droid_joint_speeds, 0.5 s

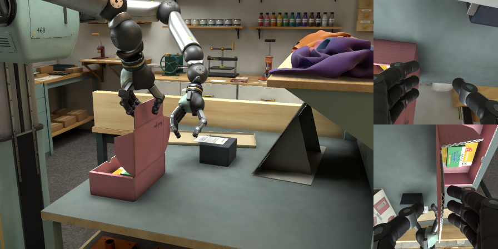R joints 106 38 -117 94 -50 29 -36, 567 -116 1109, -6 45 -89, -99 -15 -1, 33, tips 0 -26 145, 23 25 146, 0 24 147, -23 25 147. L joints 91 40 -125 89 -20 22 -26, 589 112 983, 9 -63 -77, 99 14 0, 48, tips 0 33 145, 23 -32 146, 0 -32 146, -23 -32 147. Torso joints 885. Base. Camera 1117 -1032 1352, -40 88 -26, 91 42 0

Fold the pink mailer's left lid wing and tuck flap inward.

[-0.10, -0.25, 0.15, 0.02, 0.03, -0.16, 0.26, 0.88, 0.000, 0.009, 0.000, 0.000, -0.009, 0.000, 0.000, -0.009, 0.001, 0.000, -0.010, 0.001, 0.00, 0.00, 0.00, 0.00, 0.00, 0.00, 0.00, 0.62, 0.000, 0.000, 0.000, 0.000, 0.000, 0.000, 0.000, 0.000, 0.000, 0.000, 0.000, 0.000, 0.000, 0.000, 0.000, 0.000]
